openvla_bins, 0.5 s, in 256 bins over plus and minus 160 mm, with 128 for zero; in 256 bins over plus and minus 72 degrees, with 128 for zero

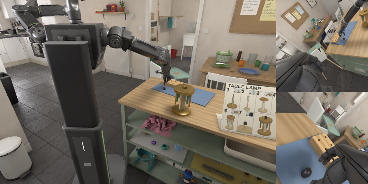R 257 -85 1432, 1 89 45, 39 -42 82, 44, tips 13 10 105, 20 65 106, 5 68 105, -9 33 56, -18 32 50. L -442 -478 1265, 3 90 44, -90 21 -37, 37, tips 12 -14 105, 19 -64 105, 5 -64 105, -8 -34 55, -18 -33 50. Base. Camera 1476, -1 -89 -45

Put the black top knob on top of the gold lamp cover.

125 152 144 128 128 128 121 128 132 128 128 126 128 128 125 128 128 128 127 128 128 128 128 128 128 128 128 128 118 128 128 128 128 128 128 128 128 128 128 128 128 128 128 128 128 128 128
